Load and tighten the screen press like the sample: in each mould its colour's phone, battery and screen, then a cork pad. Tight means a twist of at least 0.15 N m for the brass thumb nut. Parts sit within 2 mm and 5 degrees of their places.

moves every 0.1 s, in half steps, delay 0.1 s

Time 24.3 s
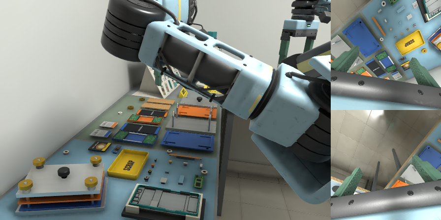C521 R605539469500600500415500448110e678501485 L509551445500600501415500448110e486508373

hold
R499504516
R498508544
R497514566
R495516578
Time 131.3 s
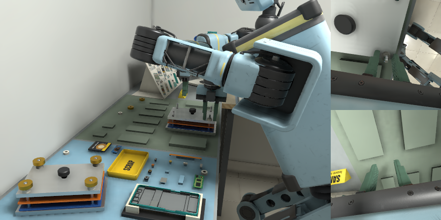C521 R528600575500600500480500402035e601532596 L546600496500600500597500474027e490525447

L487440494500502500506
L465448486497512501500
L440474478497522501500
L417496471497530501500e469498429
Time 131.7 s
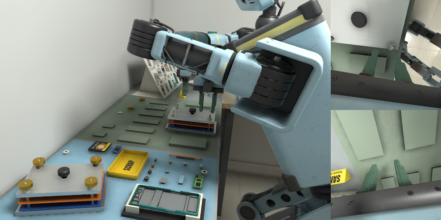C521 R528600575500600500479500402035e601532596 L540590494499600499595500468033e488521442

L404508464496536501500e469508422
L397514460495536503500e472512419
L397514460497536503500e478510419
L397514462497536503500
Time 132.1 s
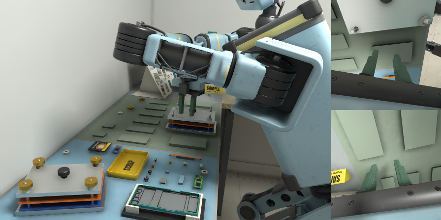C521 R528600575500600500480500402035e601532596 L519592486498600497583500445033e481522426

L399512462497536503500
L399512462497536503500
L399514462497536503500
L397514462496536505500e499508447
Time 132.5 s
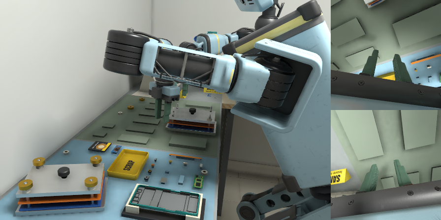C521 R528600575500600500480500402035e601532596 L496595477495600496565500424033e478525409

L397514462496538505500e501504452
L396514464498538506500
L397514462499536504500
L398512464499536504500
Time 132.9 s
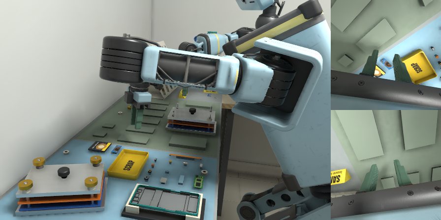C521 R528600575500600500479500402035e601532596 L474598468490599495542500409033e478527397

L398512464498536506500
L398514464500536506500
L398512464500536506500e504510476
L398512464500538506500e502504486
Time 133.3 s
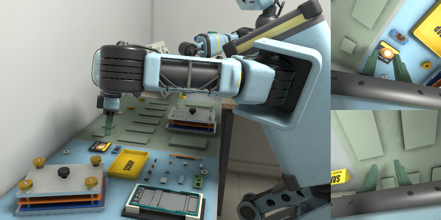C521 R528600575500600500480500402035e601532596 L451601460486599498516500401033e479531390

L398512464501538504500
L400512465501536504500
L406514467500532506500
L432512478501524504500
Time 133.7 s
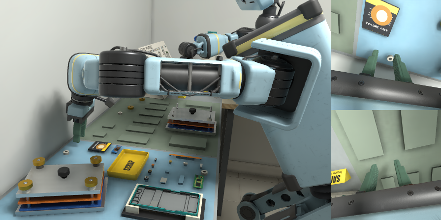C521 R528600575500600500479500402035e601532596 L429603452483598502489500401033e479533388

L462512488499516502500
L482508496
L496508501
hold
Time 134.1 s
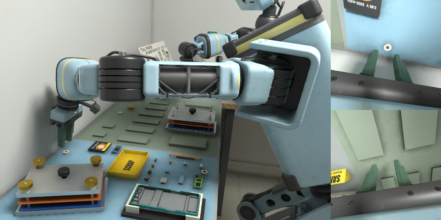C521 R528600575500600500479500402035e601532596 L421606449482598504479500402033e479536390

L500502500
hold
hold
L501516496
L502532494
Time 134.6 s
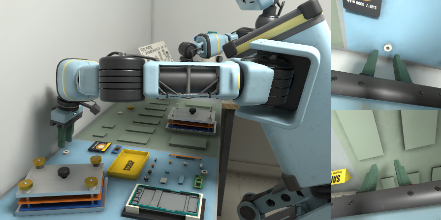C521 R528600575500600500480500402035e601532596 L421606449481598504479500402033e479536390

L502534494
L503526499
L502518501
L500512500
